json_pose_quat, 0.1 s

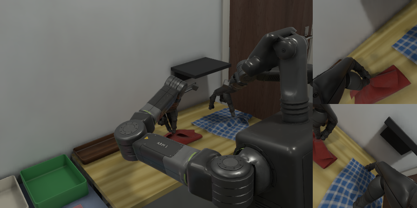R 520 -236 79, 0 0 -100, 100 8 0, 96, tips 15 -13 123, 23 106 124, 6 106 125, -10 40 66, -21 39 60. L 574 -2 51, -20 0 -98, -98 4 20, 0, tips 15 -38 125, 24 -49 125, 7 -49 126, -10 -40 60, -21 -40 54. Base. Camera -318 650 672, 76 -50 -41, -58 -81 -8
{"right": {"position": [0.520, -0.236, 0.079], "rotation": [0.001, -0.677, -0.736, -0.001], "gripper": 0.096, "thumb": [0.015, -0.013, 0.123], "index": [0.023, 0.106, 0.124], "middle": [0.006, 0.106, 0.125], "ring": [-0.010, 0.040, 0.066], "little": [-0.021, 0.039, 0.060]}, "left": {"position": [0.574, -0.002, 0.051], "rotation": [0.073, 0.688, -0.719, -0.069], "gripper": 0.000, "thumb": [0.015, -0.038, 0.125], "index": [0.024, -0.049, 0.125], "middle": [0.007, -0.049, 0.126], "ring": [-0.010, -0.040, 0.060], "little": [-0.021, -0.040, 0.054]}, "base": [0.000, 0.000, 0.000]}

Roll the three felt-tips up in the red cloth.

{"right": {"position": [0.520, -0.236, 0.078], "thumb": [0.015, -0.012, 0.123], "ring": [-0.010, 0.041, 0.066]}, "left": {"position": [0.591, -0.003, 0.033], "rotation": [0.058, 0.688, -0.721, -0.056], "gripper": 0.001, "thumb": [0.016, -0.054, 0.120], "index": [0.022, -0.043, 0.123], "middle": [0.006, -0.041, 0.122], "ring": [-0.010, -0.040, 0.058], "little": [-0.021, -0.040, 0.053]}}
